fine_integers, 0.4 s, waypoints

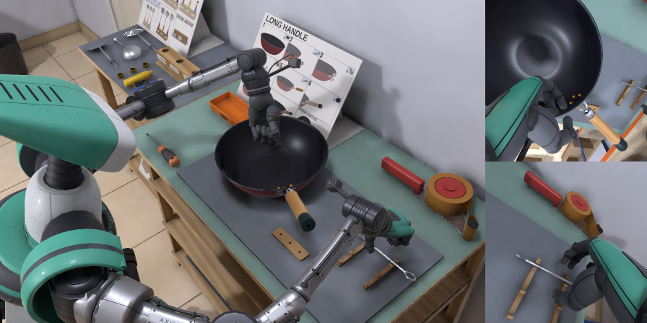R 718 -252 78, -3 4 -100, 97 22 -2, 44, tips 15 18 124, 24 76 125, 6 76 125, -10 40 66, -21 39 59. L 599 38 186, -18 -91 -37, -19 -34 92, 5, tips 18 -32 107, 18 -62 108, 6 -44 74, -10 -41 66, -21 -39 60. Base. Camera 261 -769 952, 21 70 -68, 93 -36 -8
71778,-25237,7833,-19267,-24162,-162,4360,1487,1757,12376,2388,7629,12519,602,7605,12500,-1010,4037,6629,-2109,3943,5928,59875,3817,18605,19308,-3038,-514,530,1773,-3245,10684,1784,-6163,10806,645,-4387,7391,-958,-4057,6649,-2122,-3937,5957,0,0,0

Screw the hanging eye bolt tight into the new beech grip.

73078,-24996,7466,-19152,-24917,-17,4370,1482,1697,12424,2386,7632,12517,599,7595,12499,-1017,3972,6592,-2145,3938,5853,59853,3837,18613,19299,-3041,-517,489,1780,-3239,10685,1777,-6130,10799,641,-4347,7367,-961,-4006,6616,-2101,-3948,5959,1,-2,-4
